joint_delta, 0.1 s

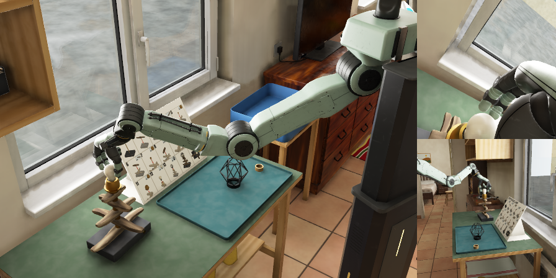R joints -66 54 60 -29 -90 47, 470 668 309, 0 0 -100, 97 23 0, 51, tips 19 21 148, 31 91 150, 8 90 150, -14 49 79. Torso joints 704. Base. Camera -765 1050 1196, 72 -45 -53, -53 -85 0

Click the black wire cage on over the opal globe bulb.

R500503502500496498499t500500500i500500500m500500500r500500500 B500500500
